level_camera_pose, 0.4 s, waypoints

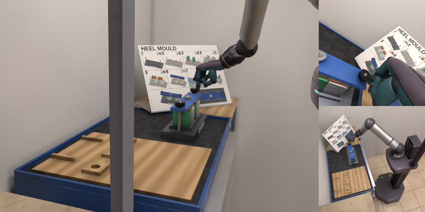R 165 232 1194, -23 97 12, -85 -26 46, 0, tips 21 44 80, 16 52 126, 6 43 75, -10 40 66, -22 39 60. Base. Camera 357, 1 25 97, 100 -3 0
R541558549477597512415474546000t500500500i500500500m500500500r500500500l500500500 B500500500

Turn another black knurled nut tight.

R537558541478597512415475546000i500494498r500500501l500500501
